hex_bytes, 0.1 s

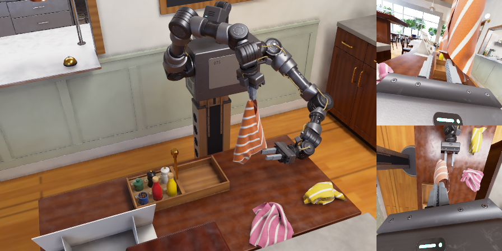R 226 821 1364, 17 98 12, 60 0 -80, 3. L 298 1115 1344, -92 -20 -35, -35 -1 94, 32. Base. Camera 1272, -3 57 82, 100 4 0

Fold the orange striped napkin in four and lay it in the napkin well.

800800800800800800F898027FC8788008237FEB4F800800800
